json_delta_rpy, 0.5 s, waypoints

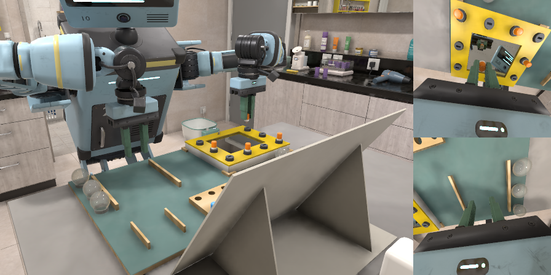R 445 -116 119, 0 0 -100, 5 -100 0, 32. L 408 271 130, 1 0 -100, 6 -100 0, 15. Base. Camera 1111 -360 420, -77 52 -37, 56 83 0

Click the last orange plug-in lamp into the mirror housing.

{"right": {"position": {"x": -0.1, "y": 0.0, "z": 0.1}, "rotation": {"roll": -0.1, "pitch": 0.0, "yaw": 0.0}}, "left": {"position": {"x": -64.2, "y": 65.0, "z": -24.9}, "rotation": {"roll": 0.1, "pitch": 0.5, "yaw": 0.0}, "grip": 0.06}}
